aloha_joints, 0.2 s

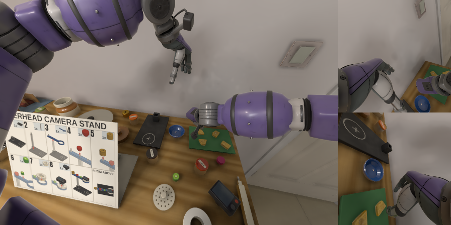R joints 124 14 -118 92 42 -47 44, 600 34 884, 39 -29 -87, 60 80 0, 29, tips 15 16 124, 15 77 125, 6 43 74, -10 40 66. L joints 141 44 -92 98 84 -73 42, 575 129 1135, 0 0 -100, -97 26 0, 96, tips 15 12 123, 21 -106 124, 4 -106 125, -13 -107 122. Torso joints 409. Base. Head 20 40. Camera 174 29 1299, 72 26 -64, 34 -94 0
[2.459, 0.761, -1.612, 1.708, 1.470, -1.272, 0.734, 1.00, 0.015, 0.012, 0.123, 0.021, -0.106, 0.124, 0.004, -0.106, 0.125, -0.013, -0.107, 0.122, 2.159, 0.245, -2.058, 1.604, 0.737, -0.826, 0.772, 0.30, 0.015, 0.016, 0.124, 0.015, 0.077, 0.125, 0.006, 0.043, 0.074, -0.010, 0.040, 0.066, 0.409, 0.000, 0.000, 0.000, 0.349, 0.699]

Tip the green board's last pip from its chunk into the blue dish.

[2.456, 0.761, -1.614, 1.709, 1.468, -1.270, 0.735, 1.00, 0.015, 0.012, 0.123, 0.021, -0.106, 0.124, 0.004, -0.106, 0.125, -0.013, -0.107, 0.122, 2.172, 0.316, -2.113, 1.685, 0.561, -0.793, 0.755, 0.13, 0.016, 0.034, 0.121, 0.017, 0.058, 0.122, 0.006, 0.043, 0.072, -0.010, 0.040, 0.064, 0.410, 0.000, 0.000, 0.000, 0.348, 0.699]
